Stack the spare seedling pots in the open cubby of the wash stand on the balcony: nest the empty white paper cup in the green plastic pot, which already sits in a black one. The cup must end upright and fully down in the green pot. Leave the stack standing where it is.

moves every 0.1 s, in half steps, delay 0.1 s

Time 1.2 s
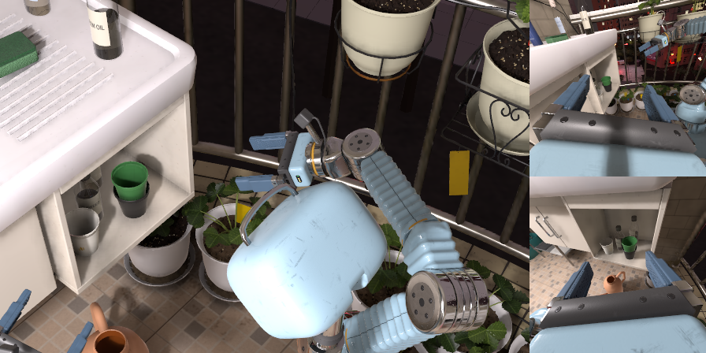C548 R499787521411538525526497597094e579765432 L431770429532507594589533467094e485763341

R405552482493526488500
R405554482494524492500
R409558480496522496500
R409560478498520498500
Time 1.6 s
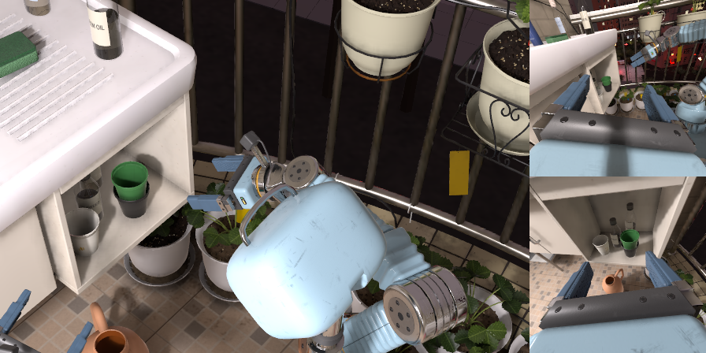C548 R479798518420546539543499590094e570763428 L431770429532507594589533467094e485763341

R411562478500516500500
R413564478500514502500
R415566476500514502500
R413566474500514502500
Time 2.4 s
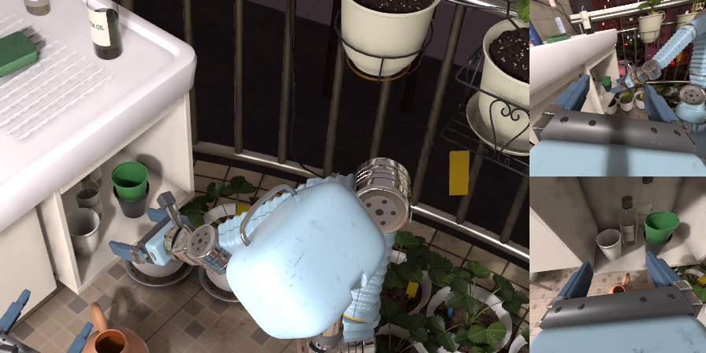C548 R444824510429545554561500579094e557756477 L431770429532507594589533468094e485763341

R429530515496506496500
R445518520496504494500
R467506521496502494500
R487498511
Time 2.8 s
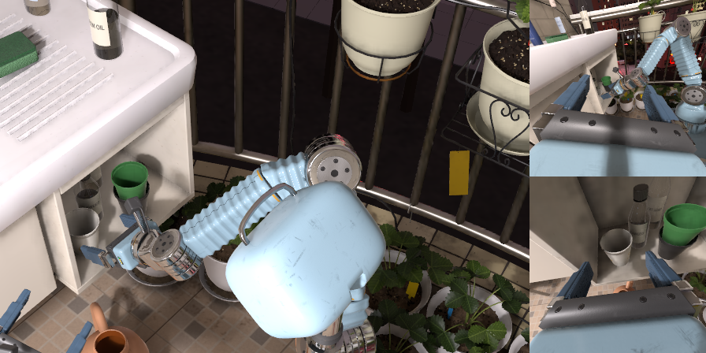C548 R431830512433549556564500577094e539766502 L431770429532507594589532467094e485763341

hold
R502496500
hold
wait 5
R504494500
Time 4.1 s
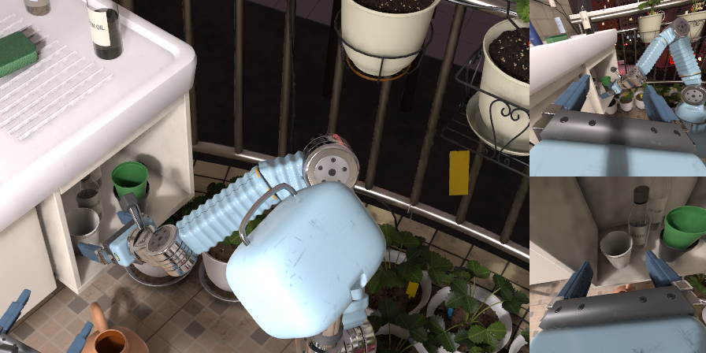C548 R430830513434550556564500577094e538767503 L431770429532507594589533467094e485763341

R479508519509500512500
R465516531515500519500
R458518534519500523500
R456518534515500521500
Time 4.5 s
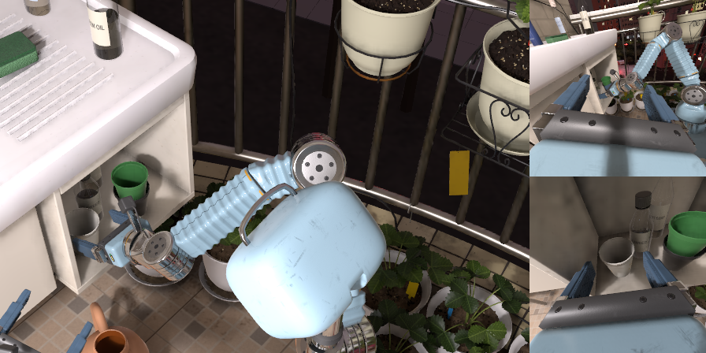C548 R425832518430539559564500577086e534770508 L431770429532507594589533467094e485763341

R461516530511498515500
R469512527508500508500
R475510523504500506500
R485504513
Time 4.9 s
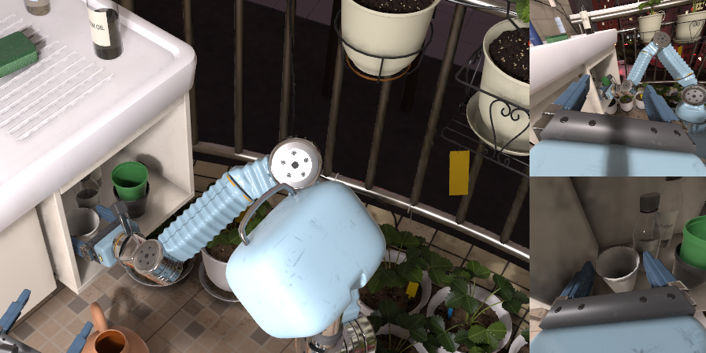C548 R417836524426529561564500577086e525779516 L431770429532507594589533467094e485763341

hold
hold
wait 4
R502496500500500500481
hold
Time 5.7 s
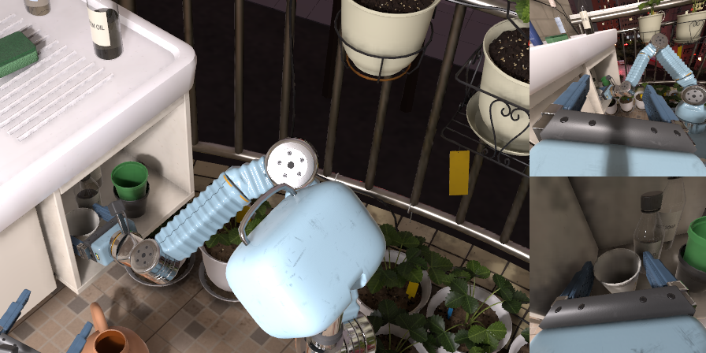C548 R416837525426528561564500577086e523781517 L431770429532507594589533467094e485763341

hold
hold
R502488498
R504472496
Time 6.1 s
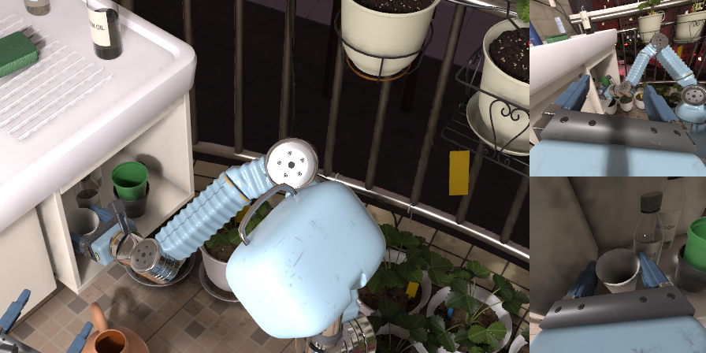C548 R416836525426528561564500577071e523781517 L431770429532507594589533467094e485763341

R506450494502500502500
R510432492504500502500
R514422493504500504500
R516418493504500504500
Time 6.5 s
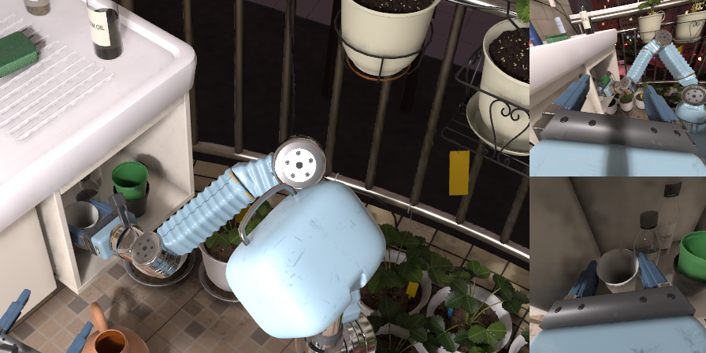C548 R417826524426526562564500577069e529774511 L431770429532507594589533467094e485763341

R516426495506500504500
R512444495504500504500
R508466496502500504500e514492493
hold
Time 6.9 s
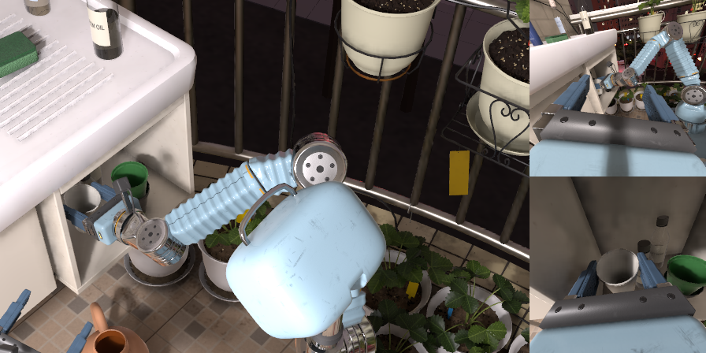C548 R420814523425523562564500577068e534769506 L431770429532507594589533467094e485763341

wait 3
R502496500
hold
hold
R512488511502500502500
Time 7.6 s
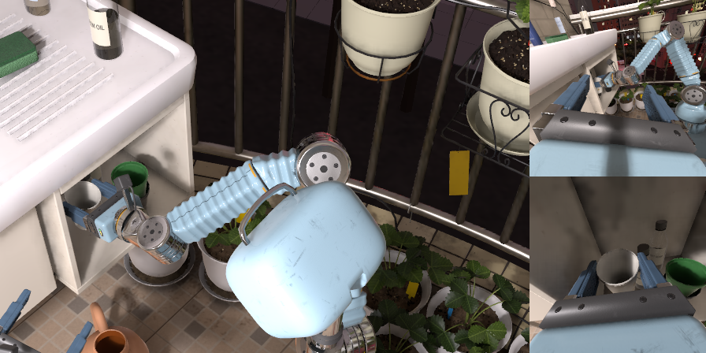C548 R420813523425522562564500577068e535769506 L431770429532507594589533467094e485763341

R523476523504500504500
R538464540504500504500
R546460550504500504500
R552462558504500504500
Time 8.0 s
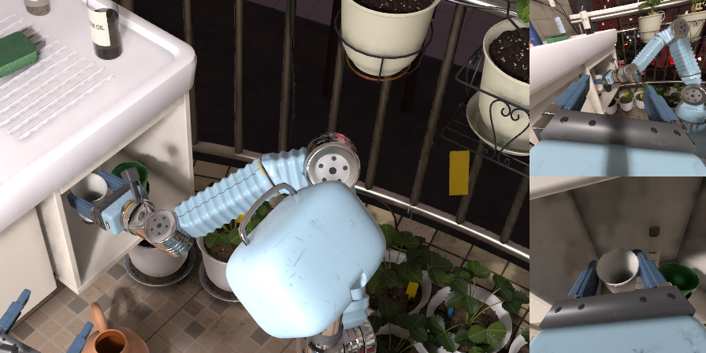C548 R424809527424519563564500577068e541766503 L431770429532507594589533467094e485763341

R549472562504500504500
R545484564
R541492562
R537500560
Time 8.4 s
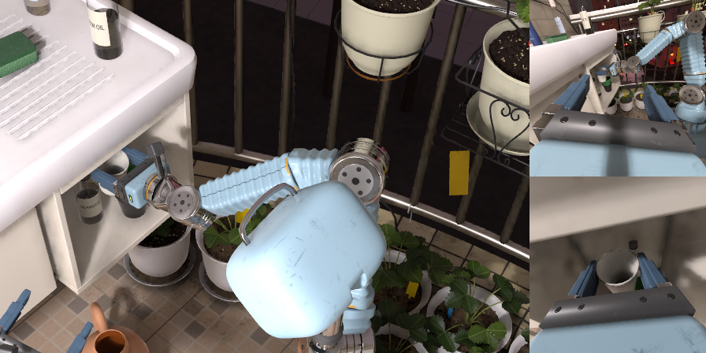C548 R434804540424516563564500577068e551762495 L431770429532507594589533467094e485763341

R532506553498502500500
R519518535496502498500
R505528516496500496500
R498534506496500494500
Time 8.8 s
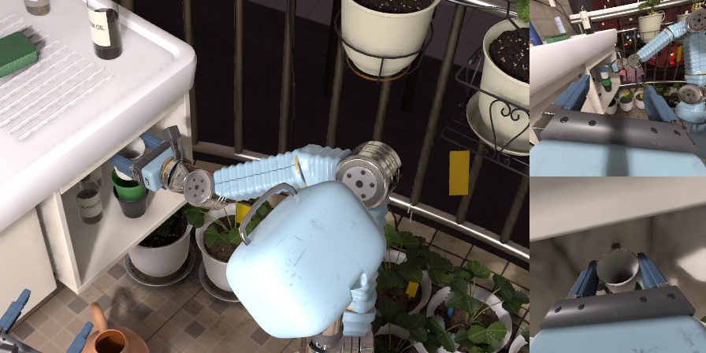C548 R440805550424517563564500577068e554761493 L431770429532507594589533467094e485763341

R498534502496500494500
R498530502494500494500
R498528502494500494500
R498524502494500494500
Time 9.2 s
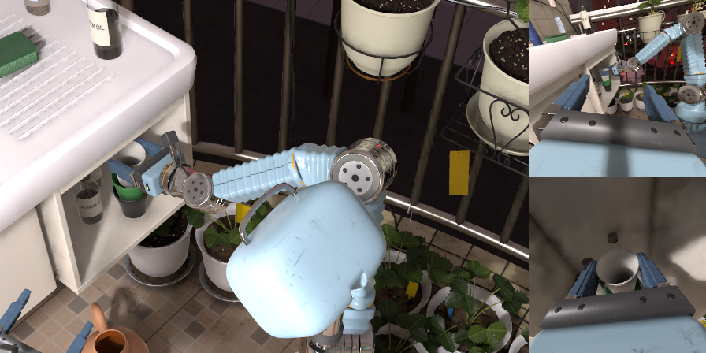C548 R439813551425522562564500577068e552763497 L431770429532507594589533467094e485763341

R498520500496500494500
R498512500496500496500
R500502500
hold
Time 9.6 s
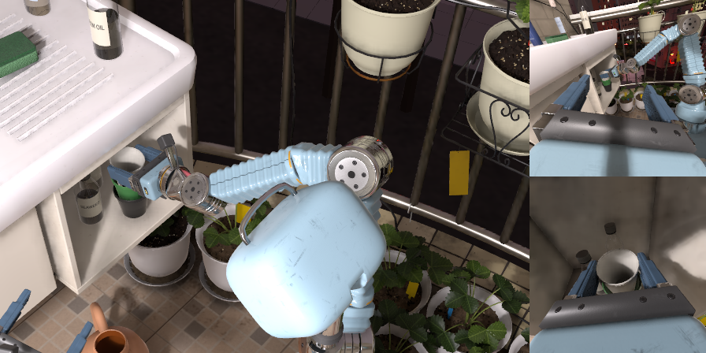C548 R438817552426527562564500577068e551765500 L431770429532507594589533467094e485763341

hold
hold
R502498500500500500520
hold
hold
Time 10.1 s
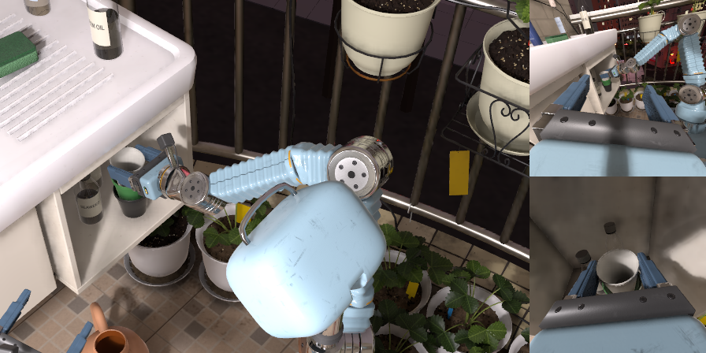C548 R438817552426528561564500577070e551764500 L431770429532507594589533467094e485763341

R500496498
R506494492
R519492485500500498500
R533490473498500496500
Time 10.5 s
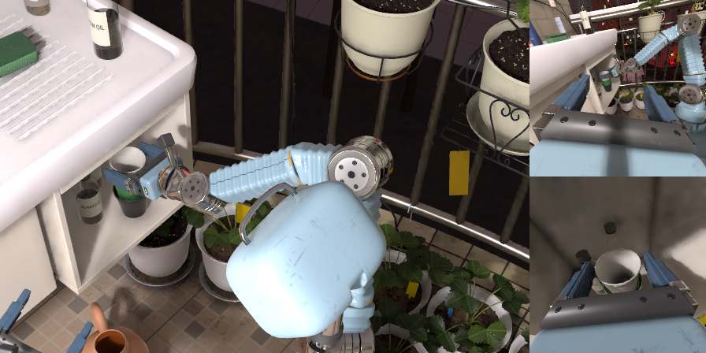C548 R439817551426528561564500577088e552763498 L431770429532507594589533467094e485763341

R546490464494500494500
R554490454490500490500
R562490451487500485500
R564488451485500481500e514472360
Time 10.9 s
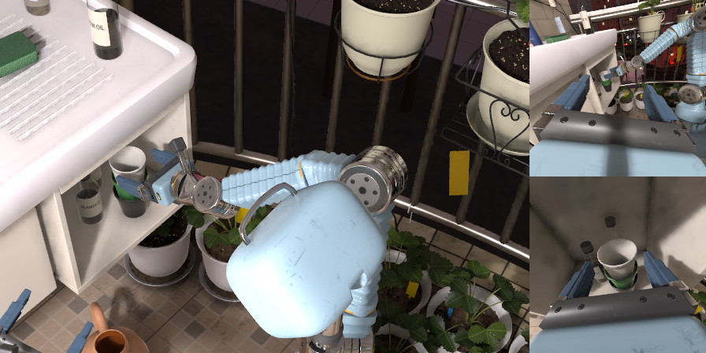C548 R447816545427533560564500577088e556759485 L431770429532507594589533467094e485763341

R560490455483500479500e491478347
R550494460485500481500
R535494467489500485500
R521496481492500490500
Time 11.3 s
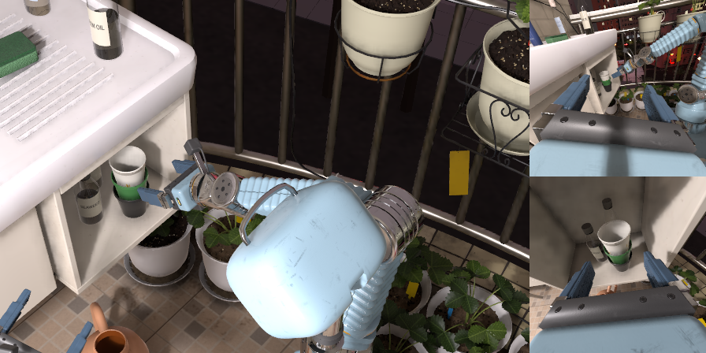C548 R458814535433548556564500577088e556754457 L431770429532507594589533467094e485763341

R510498492
hold
hold
hold
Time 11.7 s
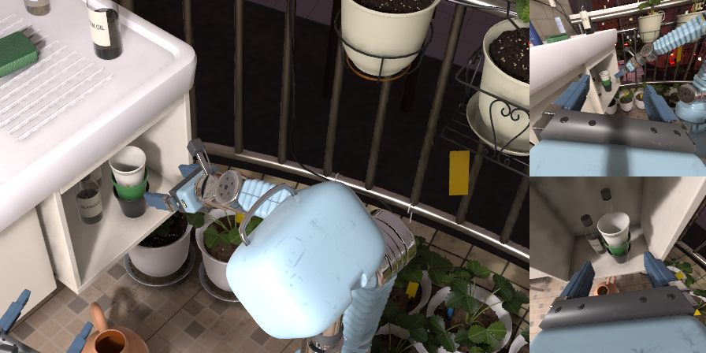C548 R461815533435553554564500577088e552754448 L431770429532507594589533467094e485763341

hold
hold
hold
hold
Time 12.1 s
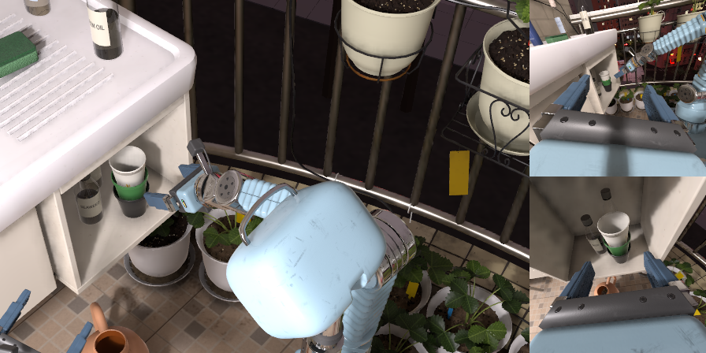C548 R461814533435553554564499577088e552754448 L431770429532507594589533467094e485763341

hold
hold
hold
hold
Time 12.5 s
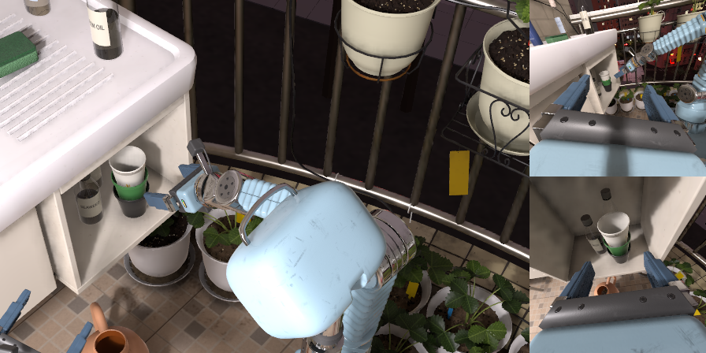C548 R461814533435553554564499577088e552754448 L431770429532507594589533467094e485763341

done
